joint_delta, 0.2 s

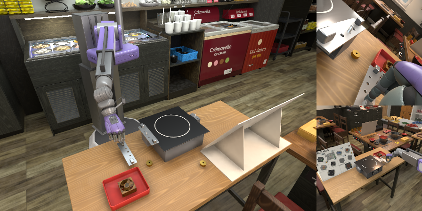R joints 37 78 192 23 -40 -35, 705 -410 52, 8 -2 -100, 96 -25 8, 0, tips 15 34 121, 15 64 122, 7 32 71, -8 28 65, -17 31 57. Torso joints 706. Base. Camera 1284 -754 668, -59 60 -54, 71 70 0

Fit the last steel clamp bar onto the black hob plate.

R487537487476472537500t503517494i503482495m500500499r500500497l500500500 B500500500
